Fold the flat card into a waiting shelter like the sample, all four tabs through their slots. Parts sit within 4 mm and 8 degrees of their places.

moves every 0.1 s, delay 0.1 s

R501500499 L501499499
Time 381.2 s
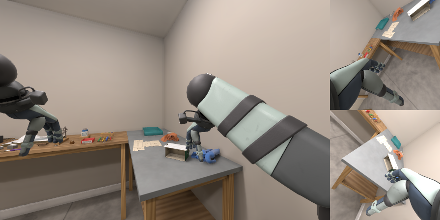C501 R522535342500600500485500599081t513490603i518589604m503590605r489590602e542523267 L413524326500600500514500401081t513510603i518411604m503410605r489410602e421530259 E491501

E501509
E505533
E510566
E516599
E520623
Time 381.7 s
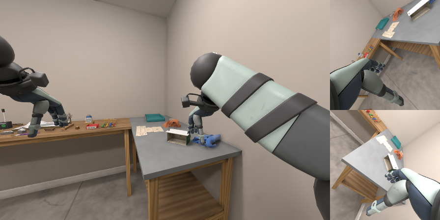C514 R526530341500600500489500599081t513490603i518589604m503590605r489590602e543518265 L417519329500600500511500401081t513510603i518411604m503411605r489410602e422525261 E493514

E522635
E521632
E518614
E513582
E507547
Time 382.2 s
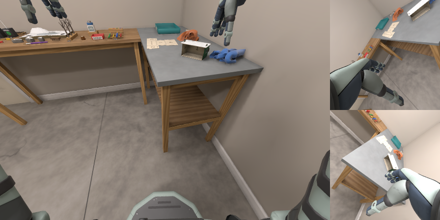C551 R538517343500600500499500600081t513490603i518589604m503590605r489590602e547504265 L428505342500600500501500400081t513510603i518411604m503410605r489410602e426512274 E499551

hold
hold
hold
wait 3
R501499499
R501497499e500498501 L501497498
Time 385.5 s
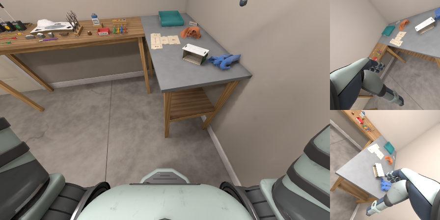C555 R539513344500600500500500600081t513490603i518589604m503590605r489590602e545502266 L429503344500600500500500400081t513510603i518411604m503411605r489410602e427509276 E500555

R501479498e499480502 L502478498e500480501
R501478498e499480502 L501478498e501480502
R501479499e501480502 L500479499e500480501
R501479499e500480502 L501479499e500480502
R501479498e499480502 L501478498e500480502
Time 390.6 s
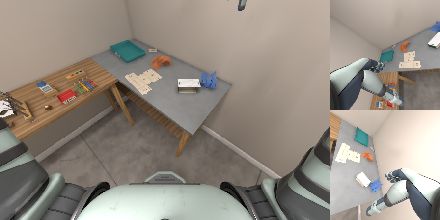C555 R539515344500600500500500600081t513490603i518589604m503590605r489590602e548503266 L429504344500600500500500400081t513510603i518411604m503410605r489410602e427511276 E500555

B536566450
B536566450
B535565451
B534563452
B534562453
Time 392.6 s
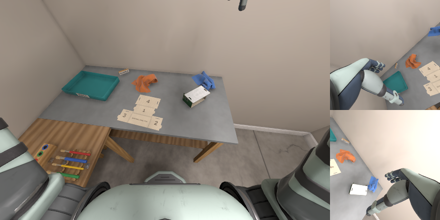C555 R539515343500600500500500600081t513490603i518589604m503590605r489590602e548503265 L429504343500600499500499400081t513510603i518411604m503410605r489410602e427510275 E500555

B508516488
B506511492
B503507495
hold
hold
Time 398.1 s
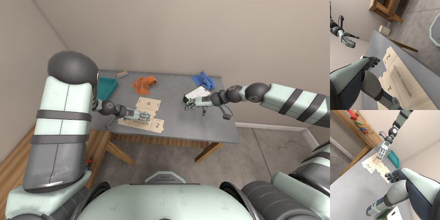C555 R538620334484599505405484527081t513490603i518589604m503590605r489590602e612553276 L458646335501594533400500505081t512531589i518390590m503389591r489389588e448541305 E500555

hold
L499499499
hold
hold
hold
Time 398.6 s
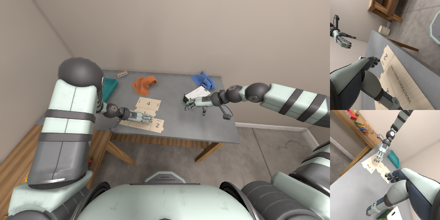C555 R538620334484599505405484527081t513490603i518589604m503590605r489590602e612553276 L458647335502594534400500505081t512531589i518390590m503389591r489389588e448543306 E500555

L499499499
L498499498
hold
hold
hold
R499499499 L500511502e503513505
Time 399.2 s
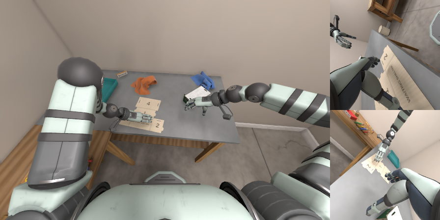C555 R538620334484599505405484527081t513490603i518589604m503590605r489590602e612553276 L458647335502594534400500505081t512531589i518390590m503389591r489389588e448543306 E500555

L501521504e501521508
L501521502
L500513500
L499508499
L499505498
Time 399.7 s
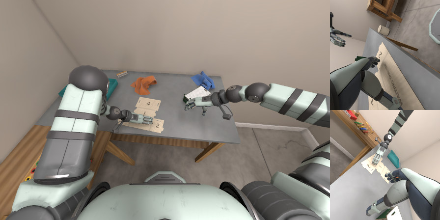C555 R538620334484599504405484527081t513490603i518589604m503590605r489590602e612553276 L459655336502594534400500505081t512531589i518390590m503389591r489389588e447551309 E500555

L499502499
hold
hold
hold
L499501499
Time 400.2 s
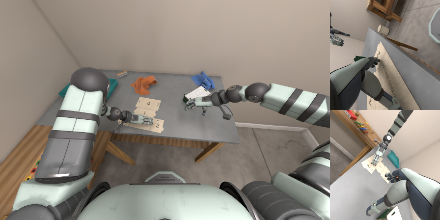C555 R538620334484599505405484527081t513490603i518589604m503590605r489590602e611553276 L458656336502594534400500505081t512531589i518390590m503389591r489389588e447551309 E500555

L499503499
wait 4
L500500498
hold
hold
hold
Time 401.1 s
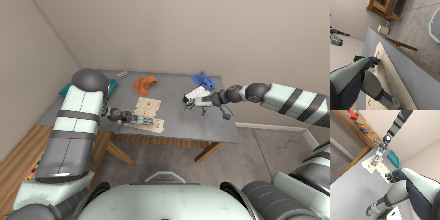C555 R538620334484599505405484527081t513490603i518589604m503590605r489590602e612553276 L458657336502594534400500505081t512531589i517390590m503389591r489389588e447552309 E500555

L500501498
L500503498
Li501500500
Lt501500500
hold
Li503501501
hold
L499503499
L499504499t502500500
L499504499
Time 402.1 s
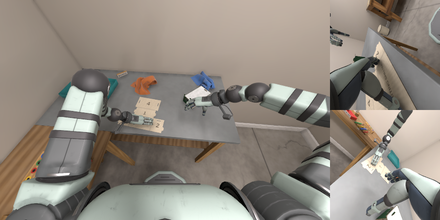C555 R538620334484599505405484527081t513490603i518589604m503590605r489590602e611553276 L458658336502594534400501505081t512531589i517389589m503389591r489389588e446553310 E500555

Li503501502
L499504499500499501500i504502502
hold
L500504499500500501500
Lt503500501
Li504503503
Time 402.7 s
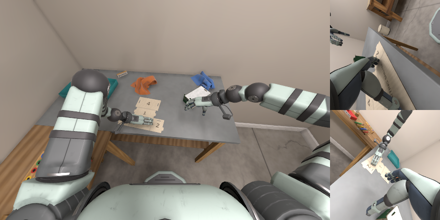C555 R538620334484599505405484527081t513490603i518589604m503590605r489590602e611553276 L459658337502594534400501505081t512531589i517389589m503389591r489389588e446553310 E500555

L500503499
L501503499
L504504499500499501500
L509504499500498501500i503503502
L515504499500497501500
L519504499500497501500
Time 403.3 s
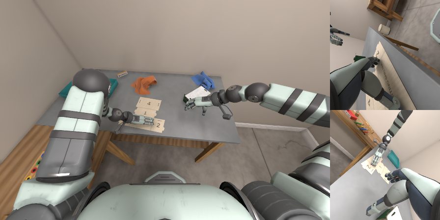C555 R538620334484599505405484527081t513490603i518589604m503590605r489590602e612553276 L461658337502594534400501503081t513531589i518389589m503389591r489389588e449552310 E500555

L522504500500496501500i503504503
L526504500500495501500
L528504500500495501500e519496496
L530504500500495501500e511493496
L531504500500495501500e505493497
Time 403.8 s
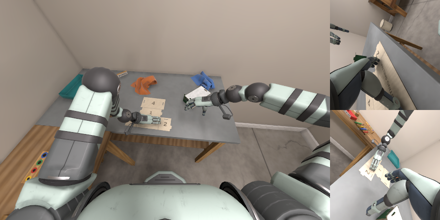C555 R538620334484599505405484527081t513490603i518589604m503590605r489590602e611553276 L474658338499594534400501495081t513532589i518389589m503389591r489389588e456549308 E500555

L530504500500495501500t503499501i503505504e504495498
L529503500500495501500e505497498
L527503500500495501500e504500499
L525504500500495501500t502499501i502505504e505500499
L521504500500496501500e501502501
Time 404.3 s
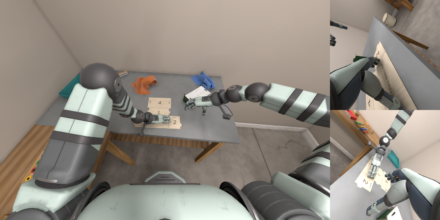C555 R538620334484599505405484527081t513490603i518589604m503590605r489590602e611553276 L489658338496594534401501486081t514532589i518389589m503389591r489389588e458546307 E500555

L516503500500497501500e499503501
L511503500500498501500t501499501e501503501
L507503500i502505503e504503500
L504504499500499502500e505502500
hold
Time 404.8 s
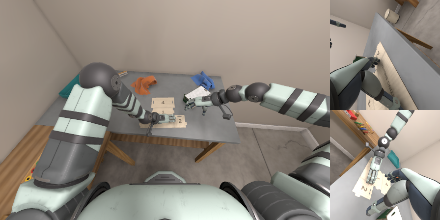C555 R538620334484599505405484527081t513490603i518589604m503590605r489590602e612553276 L495658339495594534402501482081t514532589i518390590m503389591r489389588e457546307 E500555

hold
L499504499t501499501
hold
Ri499500500m500494500r500499500 Lt500499501
Ri497500500m500472495r500483501 Li503503503
Ri496500500m501453477r501456489
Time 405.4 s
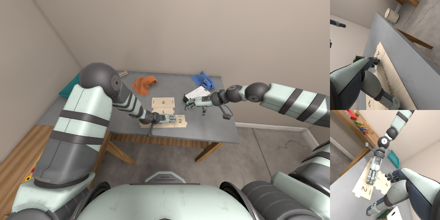C555 R538620334484599505405484527081t513490603i517589604m503581605r489586603e611553276 L496658339495594534402501481081t513531589i518391590m503389591r489389588e457546307 E500555

Ri496500500m502456463r502447464
Rm502474466r502463455
Rr501486465 Li503503502
Rm500498493
Rm500500495r500500495
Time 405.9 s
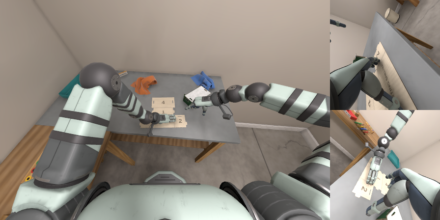C555 R538620334484599505405484527060t513489603i513588604m505536566r491534558e611553276 L496658339495594534402501481081t513531589i518390590m503389591r489389588e457546307 E500555

R499501500t500501501i500498501r500500498 L499502499
R495512503500498500500t500505501i500495501 L499496499
R491524507500496500500t500508501i500491498 L499488498501500501500
R489530507500494501500t500510497i500490493 L499484497505500502500
R489531503501494501500t500510494i500490489 L498484495510500502500t500501499i499498498
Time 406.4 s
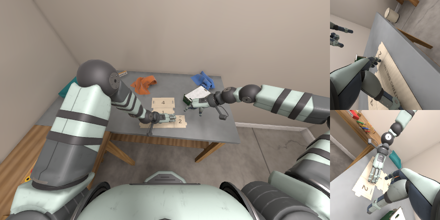C555 R534629336483599503404483522049t512496604i513577603m505537563r491534556e608555282 L495654338493593536402500481081t513531590i520393592m503389591r489389588e458542304 E500555

R492531500501494501500i499497494 L498487491513500503500i498497498e502491495
R493531498501493502500i500497494 L497488487515500503500e497495498
R494532497501492503500 L496491485517500503500i498499499e500499500
R495531497500492502500t499495491i500498497 L496493485517500503500e500505503
R497519497500495501500t499497491 L497497489511500502500e499506503
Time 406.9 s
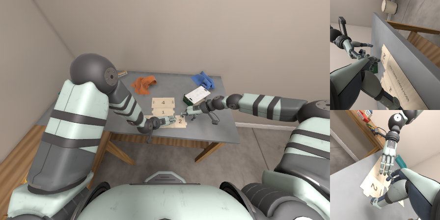C555 R531646336480598502402480508036t513505600i513571593m505537563r491534556e602564290 L494648333488579560402500481081t513531589i518390590m503389591r489389588e458540303 E500555

R498506498t499502493 Le499503502
Rt499502500i500498500r500500499
Rt500506500i501494499m500500498r500500498 L499499499
Rt500501498i501500500m500499500r501500500
Rt500503499i500498500m500500499r500500499
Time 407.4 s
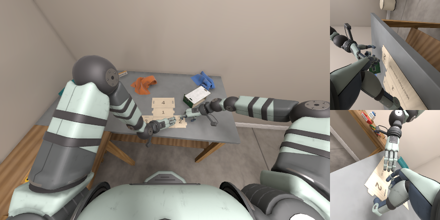C555 R531648336479598502402479507031t513509596i513567593m505537562r491534555e602565291 L494647332488577563402500481081t513531589i517390590m503389591r489389588e458541304 E500555

Rt500507496i500496499m500500497r500500498 L499500500
Rt500499498i499503500m500500501r500500501
Rm500500501r500500501
Rm500500502
hold
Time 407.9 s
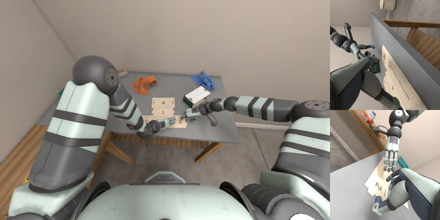C555 R531648336479598502402479507033t513509592i512571593m505537562r492534555e602565291 L494648332488577563402500481081t513531589i517390590m503389591r489389588e458541304 E500555

hold
Lt500499501i500500501m500501501
Lt500496504i499505505m500513505r500507504
Lt501490509i497512510m500550502r500539509
Lt500483512i496518512m501568482r501570491
Lt501484510i496513508m502557468r502566471
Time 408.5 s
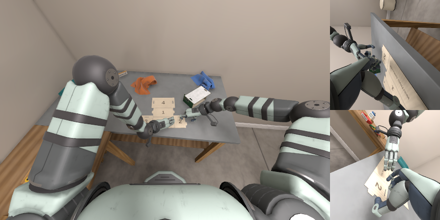C555 R531648336479598502402479507034t513508592i512571593m505537562r492534555e602565291 L494648332488577563402500481081t513523597i515400598m503435594r488427596e458541304 E500555

Lt501488506i498511505m502528471r503540463
hold
Lt501498501m500502495r501503490
Li500501501m500501497r500501495
Lr500500496
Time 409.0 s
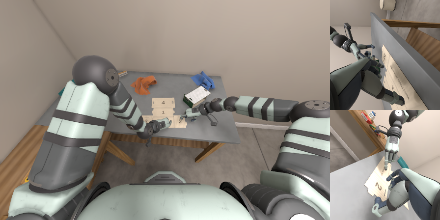C555 R531648336479598502402479507034t513508592i512571593m505537562r492534555e602565291 L494648332488577563402500481062t515511603i513411603m505463564r492466559e458541304 E500555

Lt499499500
Lt498499500
R496505498 L499505500
R490515497 L497514502500501500500
R488519497 L497519503
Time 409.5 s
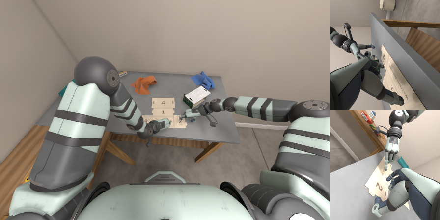C555 R529651335479598502402479507034t513508592i512571593m505537562r492534555e600566292 L493650333488577563402500481061t513510603i513411604m505463563r491466556e458544305 E500555

R492516498 L497516501
R497510498 L499510499
R499506498 L500505498
R500504498 L499504499
hold
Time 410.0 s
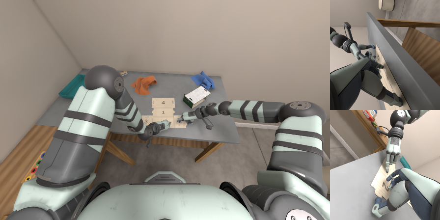C555 R527656335479598502402479507033t512508592i512571593m505537562r492534555e599570295 L493655333488576564402500482061t510511603i511411604m505463563r491466556e459549307 E500555

Rt501499501 L499503500t504500500
Lt505500501i503500501
hold
Rt501498501 Lt506499501
Li504499500
R499502499t502498502 Lt506498500
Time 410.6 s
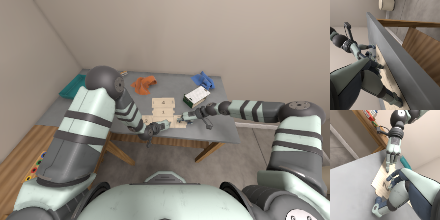C555 R527656336479598502402479507033t512508592i512571593m505537562r492534555e599569295 L493655333488576564402500482061t510511603i511412604m505463563r491466556e459549308 E500555

Rt502498502 Lt507498500
Rt502498502 Li504499500
Lt507497501
Lt507497501i504499500
Lt506496501
Lt508496501i504498500
Rt500498501 Lt507495501
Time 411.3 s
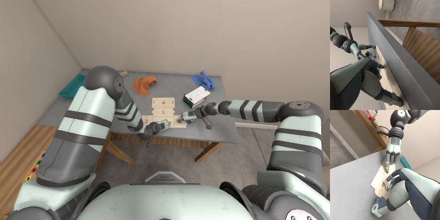C555 R527656336480598502402479507034t513508592i512571593m505537562r492534555e599569295 L493655334488576564402500482061t512510602i513411604m505463563r491466556e459549308 E500555

R499503498 Lt509496501
R494504499 L499505498t507497501
R490504500 L500506498t504497500
R490504499
R492503499
R493503499499500501500 Lt502496501i505500501
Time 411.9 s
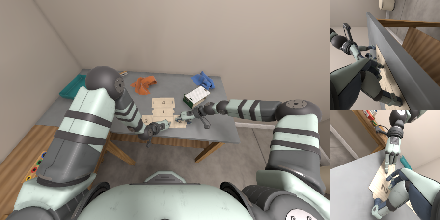C555 R525655336480598502402480507037t513504592i512571593m505537562r492534555e597569297 L493655334488576564402500482061t510510602i512410603m505463563r491466556e458549308 E500555

R494503499t501502501 Lt506497501
R494501498t500504501 Li506500500
R494498498
R494494498t500506500 Li507499500
R494490498500500502500t501507499 L498505499i507498500
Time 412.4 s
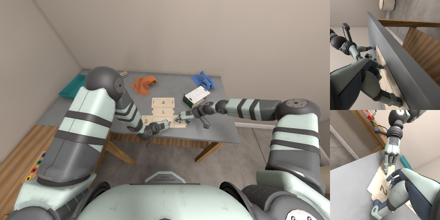C555 R524654336480598501402480508039t512503594i512571593m505537562r492534555e596568296 L493655334489576564402501482061t510511601i512413604m505463563r491466556e458549308 E500555

R493486499501502501500t501508498
R492484500500504501500t502509497e505496496 Lt505496501
R489482500500507501500t502509497e506496495 Lt504496501i507498499
R487481501500510501500t502510497e505496495 Lt506496501
R484481501500512501500t503509497 Lt504496501i507497499
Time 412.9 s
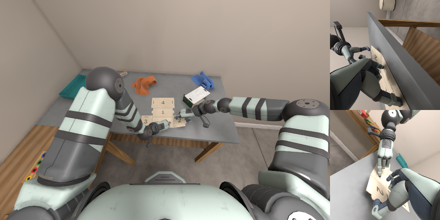C555 R521646337480598504404480518035t513507593i512571593m505537562r492534555e599565294 L493655334489576564402501482060t510511601i512413604m505463563r491466556e458550308 E500555

R484483502500514501500 Lt505496501
R483483503500516501500 Lt506496501i507497499
R482486503500516501500t502503499 Lt503496501i507497499
R482489503500516501500t501501500 Lt505497501
R482491503500517500500t501500501
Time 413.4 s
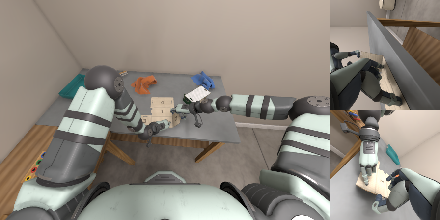C555 R514637339481598509413479544029t516513590i512571593m505537562r492534555e599562294 L493655334488576564402501481060t510509602i513411604m505463563r491466556e458549308 E500555

R482493502500516500500t500498501 Lt506497501
R483494501501513500500t501497501
R489496501501508500500t501497501
Rt501497501 Li507497499
Rt497498501
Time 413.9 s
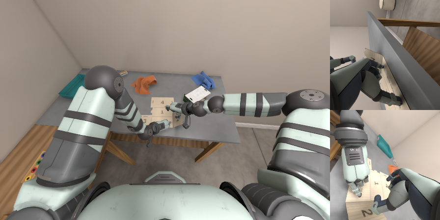C555 R508635339484598513422479560032t516509592i512571593m505537562r492534555e595560297 L493655334488576564402501481060t511509602i513411604m505463563r491466556e459549307 E500555

Rt497498501
Lt505497501i507497499
Lt504497501i507496498
Rt499500500 Lt506497501i507496498
Li507496498
Li507495498
Li507495498
Lt502497501i507495498
Li507495498
Li507494498
Lt506498500i507494497
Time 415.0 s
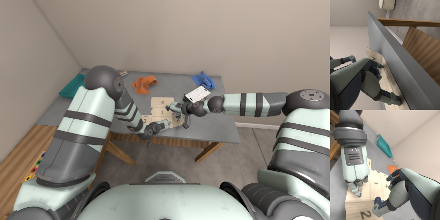C555 R508635339484598513422479559034t513508593i512571593m505537562r492534555e595560297 L493655334488576564402501481059t510509602i513411604m505463563r491466556e459549308 E500555

Li507494497
R500499500t500498501i500501502 L500504498
R498492500502497497500t500495505i500505506 L500497498t507498501
R496485498505495494500t500492509i500508509 L498488498499502500500t504496503i503499500
R496486494508494491500t500490510i500507510 L486483498497503499500t501492500i498506502
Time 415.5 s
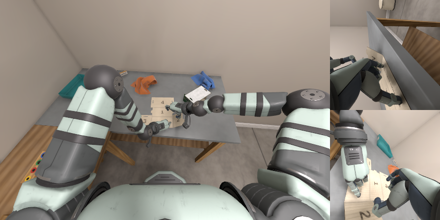C555 R507633339486598515420480557039t513505595i512575597m505537562r492534555e593556296 L493653333488577563402500482059t514507602i517408603m505463563r491466556e458546306 E500555

R496493489509493489500t502490507i501507506e492490503 L472481497494503497500t498490495i495511501e468484499
R496498487510493488500t501490502i501507502e491493505 L462484497491503494500t498492494i496513497e453488500
R495500487511493488500t500494500i501507500e488492506 L456488499489503492500t498495494i498510494
R492504489511493489500t499496499e484494508 L461493501488503492500t499496494
R488508491511492490500e479498511 L468495504488503493500t500496494i500504494
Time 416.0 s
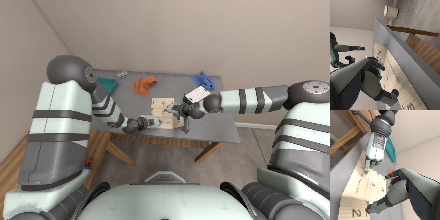C555 R507631335502595532411488543059t513491604i513588604m505537562r492534555e588552299 L477647332499586552401507486040t513496598i512424601m505463563r491466556e437540305 E500555

R484513493511492491500 L474497505487503494500i500504494
R480517494511492492500 L477497505487503494500t500496500i500505499r500500499
R481519495510493493500 L480498505487503494500t501486498i502514498m500500498r500500498
R484520496509493493500 L483499505487504495500t500499500i500501500m500500499r500500499
R489519497509493494500 L487499504488503496500t500503499i500498497m500501500
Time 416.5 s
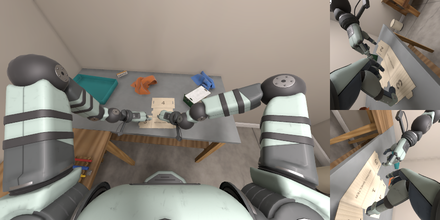C555 R498638332511586550404495528061t513490603i513589604m505537562r492534555e573556307 L464645334512595530402516489024t513486593i513435596m505463562r491466555e426540302 E500555

R494518498509494495500 L490500503489503497500m500500501r500500501
R498517499508495496500 L493502502489503497500
R499516499507495497500e499519503 L494504502489503497500t500502500
R500510499e502512501 L495505502490503498500
R501504500e502505500 L497505502491502499500
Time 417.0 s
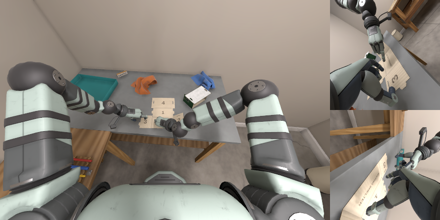C555 R495648332511577563402500518061t513490603i513589604m505537562r492534555e570564309 L459647336519598509402520491033t513492593i513429593m505463562r491466555e422546303 E500555

L499503500494501499500
hold
R500499498
hold
hold
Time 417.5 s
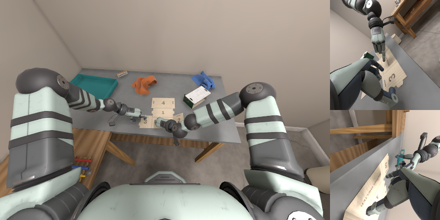C555 R495648332511577563402500518061t513490603i513589604m505537562r492534555e570564309 L459648336521598501403521492033t513492593i513429593m505463562r491466555e421548304 E500555

hold
L502499499
hold
hold
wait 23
R503508497 L504509497
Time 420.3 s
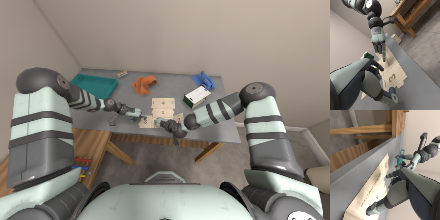C555 R495648332511577563402500518061t513490603i513589604m505537562r492534555e570564309 L459648336521598502403521492034t513492593i513429593m505463562r491466555e421548304 E500555

R505516496 L506519495500501500500
R504517497500501500500 L505519496
R501512499 L503513499
R500508498 L501508499
R500504498 L500505499
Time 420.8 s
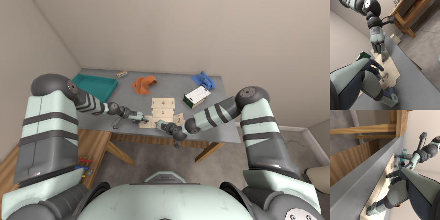C555 R496655332512577563402500519061t512489603i512589604m505537562r492534555e569569309 L461655335521598501402521492033t513492592i513429593m505463562r491466555e422555306 E500555

R501504498
R501503499 L501503499
hold
Rt504501500
Ri503500500
Lt501502502
Rt505501501i503500500
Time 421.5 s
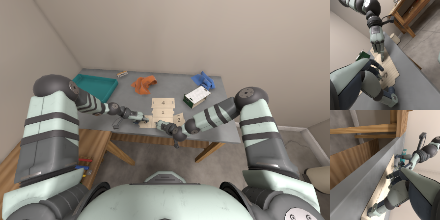C555 R496655332512576564402499519062t510489602i511589603m505537562r492534555e569570310 L461656335520598502402520492033t513492592i513429593m505463562r491466555e423555307 E500555

Ri503500501
Rt506502501i504500501
Rt506503501
Ri504500500 Lt500502502
Rt506504501
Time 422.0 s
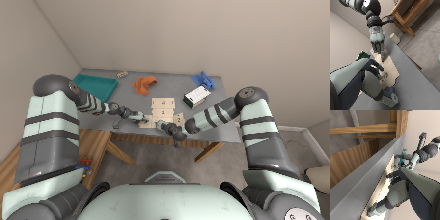C555 R496655332512576564402499519061t511489603i512589604m505537562r492534555e569570310 L461656336520598502402520492033t513492592i513429593m505463562r491466555e423555307 E500555

R501504499t507504501 L504503499
R500506499 L509504499t500502502
R500507499i503498501 L511504499500500499500
Ri503496501 L509504499
Rt508504500i504495502 L507504499
